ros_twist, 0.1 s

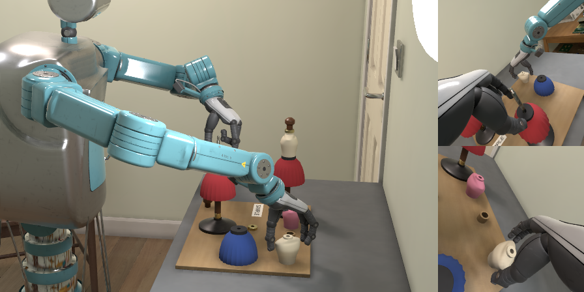R 608 -253 839, 0 1 -100, 90 44 0, 74, tips 15 2 124, 24 91 125, 7 91 125. L 454 -51 984, -14 -26 -96, -85 53 -3, 31, tips 15 -15 124, 16 -79 126, 7 -43 68. Base. Camera 453 -1709 1504, 0 96 -29, 100 0 1

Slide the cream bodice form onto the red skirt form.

right_twist: {linear: {x: 0.000, y: 0.000, z: 0.000}, angular: {x: 0.00, y: 0.00, z: 0.00}}
right_gripper: {position: 0.074}
right_thumb: {thumb_x: 0.000, thumb_y: 0.000, thumb_z: 0.000}
right_index: {index_x: 0.000, index_y: 0.000, index_z: 0.000}
right_middle: {middle_x: 0.000, middle_y: 0.000, middle_z: 0.000}
left_twist: {linear: {x: -0.021, y: 0.100, z: 0.003}, angular: {x: 0.24, y: -0.09, z: 0.44}}
left_gripper: {position: 0.032}
left_thumb: {thumb_x: 0.000, thumb_y: 0.000, thumb_z: 0.000}
left_index: {index_x: 0.000, index_y: 0.000, index_z: 0.000}
left_middle: {middle_x: 0.000, middle_y: 0.000, middle_z: 0.000}
cmd_vel: {linear: {x: 0.000, y: 0.000}, angular: {z: 0.00}}
